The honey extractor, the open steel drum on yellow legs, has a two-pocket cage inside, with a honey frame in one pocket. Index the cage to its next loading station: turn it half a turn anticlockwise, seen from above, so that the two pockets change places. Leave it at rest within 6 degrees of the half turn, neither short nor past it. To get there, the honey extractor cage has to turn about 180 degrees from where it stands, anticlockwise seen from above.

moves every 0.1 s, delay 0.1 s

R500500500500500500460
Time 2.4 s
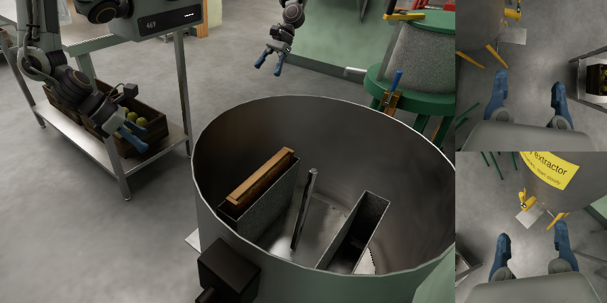C539 R453601391564577505528483405072e416504410 L534593477456581461435501576072e544507544

R505495499499501500460
R512488497497503499460
R524477494494506499460
R535468491492509498460
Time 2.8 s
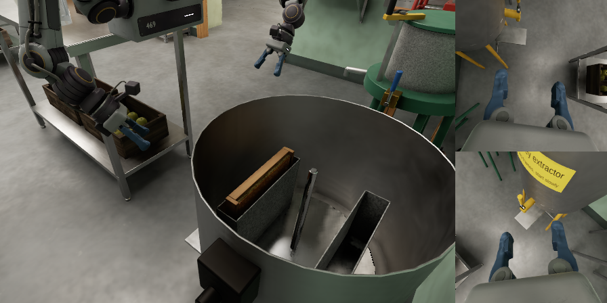C539 R455599391564577502526481405058e417503411 L534593477456581461435501576072e544507544

R543460489490511498460
R546457489489511498460
R548456489489512498464
R548456488488512497500
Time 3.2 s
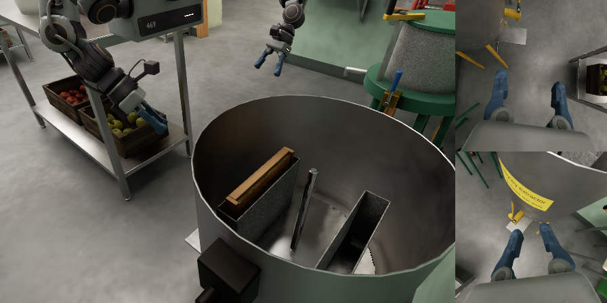C539 R468586387565575487514471405023e423494419 L534593477456581461435501576072e544507544

R549456488488512497500
R550456488488512496500
R546461490490511497500
R539469492492509497500
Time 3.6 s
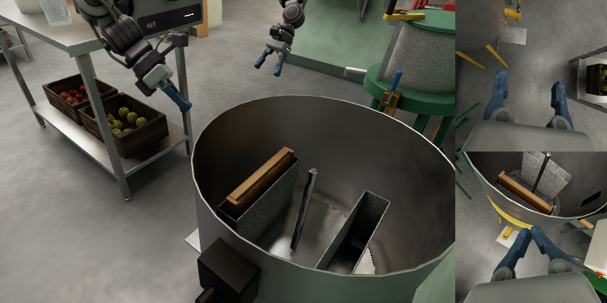C539 R484572383564570469501459409000e431486430 L534593477456581461435501576072e544507544

R527479495494507498500
R515488497
hold
hold
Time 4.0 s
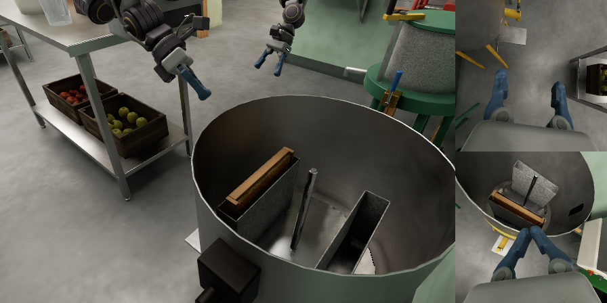C539 R493566382563567460493453412000e437484438 L534593477456581461435501576072e544507544

hold
hold
B505499505
B517497519
B533495536
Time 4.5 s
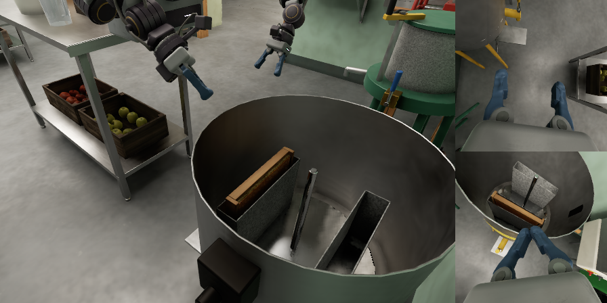C539 R494566381563566460494453412000e438484438 L535593478456581460434501575072e544507544

B546493549
B551492554
B549492553
B541494544
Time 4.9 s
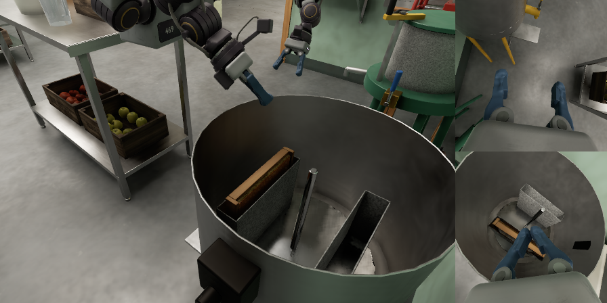C539 R527565375568566470507453412000e460484425 L553593476462581454424501565072e551507544

B527496530
R499501501 B511498512
hold
hold
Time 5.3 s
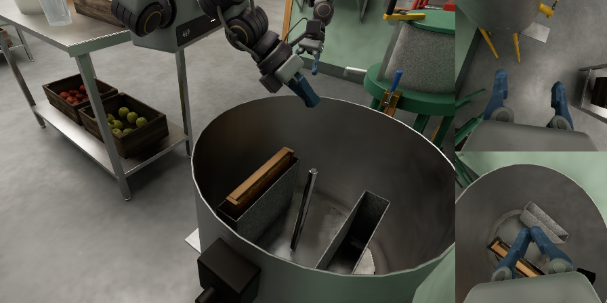C539 R544565374570566475513453413000e477484417 L563593477466581452419501559072e557507544

hold
hold
hold
hold
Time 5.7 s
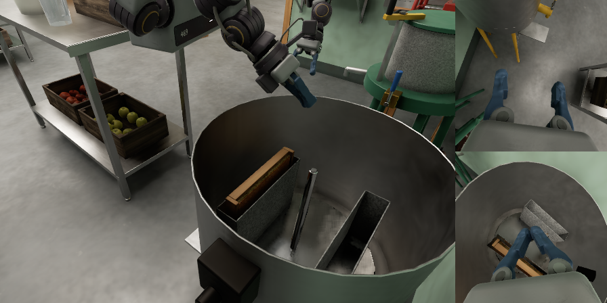C539 R543565374570566475513453413000e476484417 L562593477466581452419501559072e556507544

R505510503502500506500
R510520506504500512500
R514534509506500517500
R516544510506501519500
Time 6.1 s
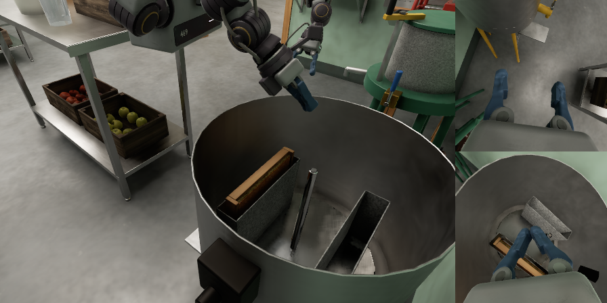C539 R545569375565572477516456412000e478485417 L562593477466581452419501559072e556507544

R515551510506501520500
R513554509506501520500
R511555508507501521500
R508556507507501521500
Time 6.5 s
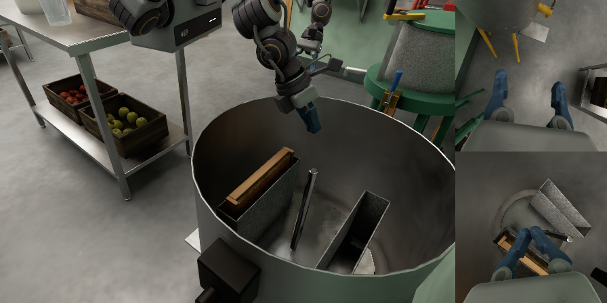C539 R549585378547586482524467409000e489493417 L562593477466581452419501559072e556507544

R506556506507501521500
R503557506507500520500
R500556505506501520500
R498553504506500518500
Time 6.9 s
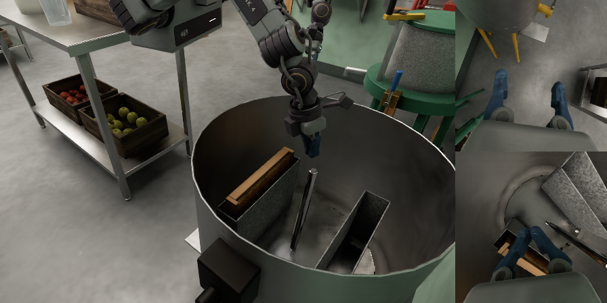C539 R551604380526596489530481406000e499507413 L562593477466581452419501559072e556507544

R497544503504500513500
R496534503
R492521502
R488510502e502500505
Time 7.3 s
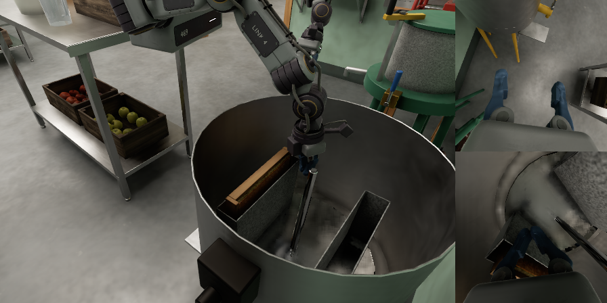C539 R551618381512599494532490406000e504522411 L562593477466581452419501559072e556507544

R481503503e500491505
R474500504500500501500
R463500504501501503500
R455501503502500504500
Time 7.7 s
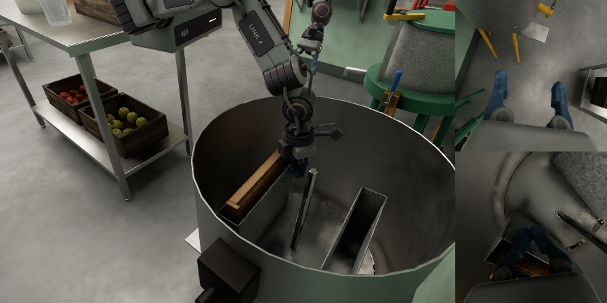C539 R545619382512599493532490406000e504520412 L562593477466581452419501559072e556507544

R449501498502500504500
R447501490501500503500
R448501480
R451500471499500502500
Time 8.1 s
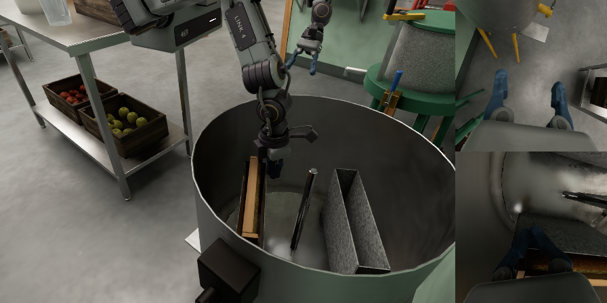C539 R529619380508600495532492406000e501515410 L562593477466581452419501559072e556507544

R455500462498500501500
R460500455497501501500
R467500448497501500500e485509474
R474500442496501500500
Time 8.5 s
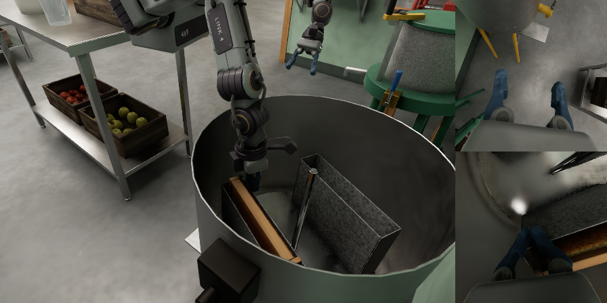C539 R516619368508599493532490406000e496513403 L562593477466581452419501559072e556507544

R484500437495502498500
R494500435493504497500
R507500434492505495500
R518500436490506493500
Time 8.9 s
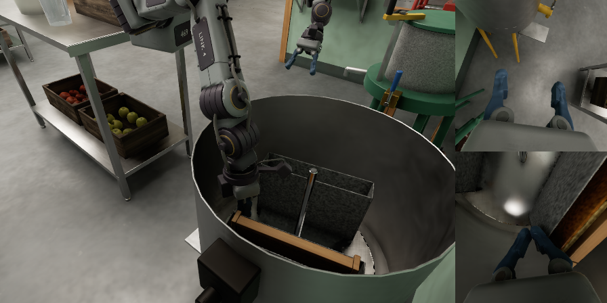C539 R512619348510599488529485406000e491518395 L562593477466581452419501559072e556507544

R528499442489506491500
R534499449487506489500
R538498458486506487500
R540498466485505485500
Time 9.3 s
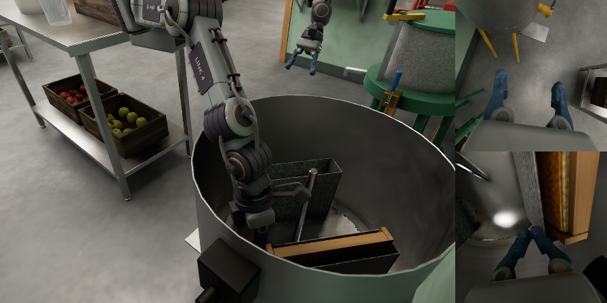C539 R520619331518595476521472406000e487529388 L562593477466581452419501559072e556507544

R539498474486505485500
R537498480487504485500
R532498486488503486500
R527499490490503487500
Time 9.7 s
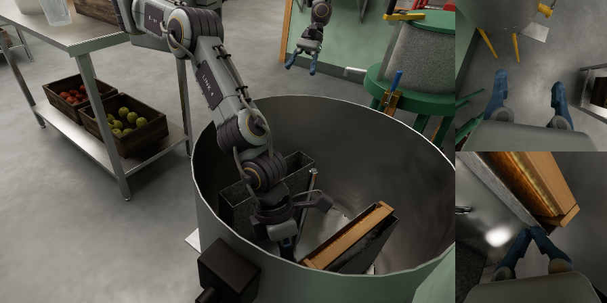C539 R532619323530587461511456411000e488537388 L562593477466581452419501559072e556507544

R522499494492502490500
R516499496494501492500
hold
R505499499
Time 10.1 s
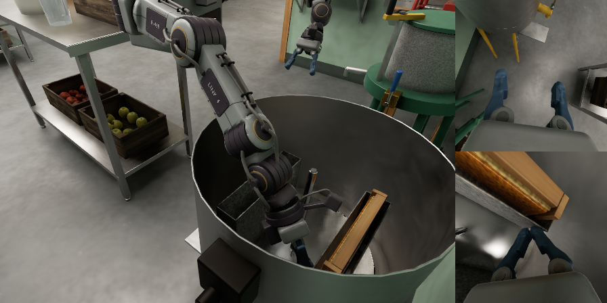C539 R539619321538580453504448415000e489541388 L562593477466581452419501559072e556507544

hold
hold
R500491502499500498500
R497480505499500497500e504472504
R493463509498500496500
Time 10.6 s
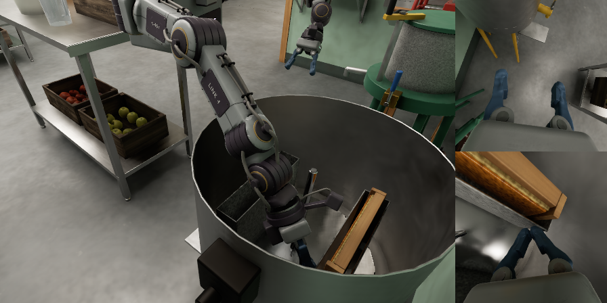C539 R539619321540579453503447415000e489541389 L562593477466581452419501559072e556507544

R490450513498500496540
R488440516498499496540
R486437517499499496540
R485436519499499496540
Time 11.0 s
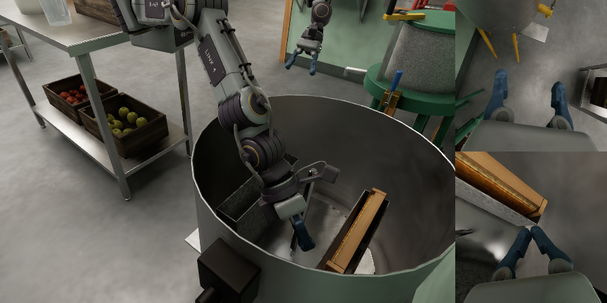C539 R537605324544575451501445417002e489523391 L562593477466581452419501559072e556507544

R484437520499499496540e483440523
R483438523498499496540
R482439524498500496540
R480441527498500496536
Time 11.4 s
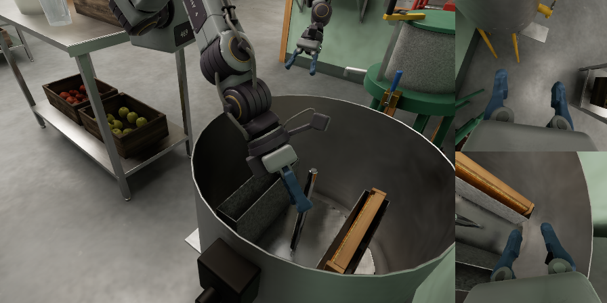C539 R532584331548572450500443418036e484503398 L562593477466581452419501559072e556507544

R478445528499500496500
R480455526499499496500
R483467522499499496500
R489481514
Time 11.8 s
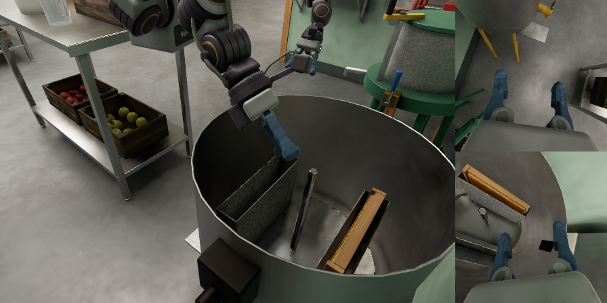C539 R525566339552568448497441419072e475488408 L562593477466581452419501559072e556507544

hold
hold
R500499501
hold
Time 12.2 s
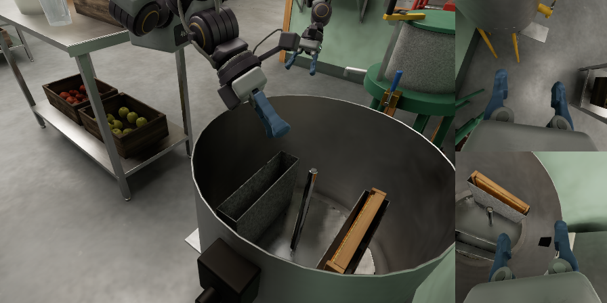C539 R522561343553566448496440420072e471484411 L562593477466581452419501559072e556507544

hold
hold
hold
hold
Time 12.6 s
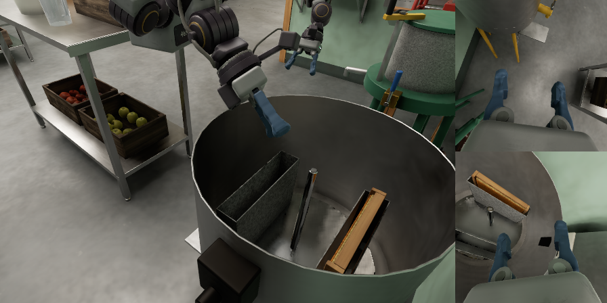C539 R522561343553567448496441420072e471484412 L562593477466581452419501559072e556507544

hold
hold
hold
hold
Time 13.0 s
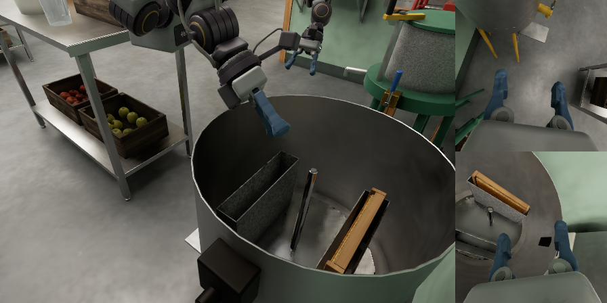C539 R522561343553567448496441420072e471484412 L562593477466581452419501559072e556507544

done
